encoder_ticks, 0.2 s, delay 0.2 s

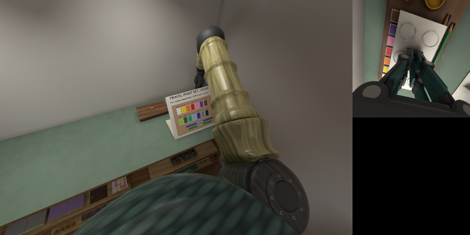R joints 112 26 -25 61 18 -51 55, 791 -736 59, -1 1 -100, -98 18 1, 5. Torso joints 658. Base. Head -33 48. Camera 117 -45 725, 56 -37 -74, -55 -83 0
3325,2348,1762,2747,2255,1466,2676,5,658,0,0,2048,1667,2590

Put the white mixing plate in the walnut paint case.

3298,2351,1772,2705,2257,1455,2680,0,658,0,0,2048,1668,2590
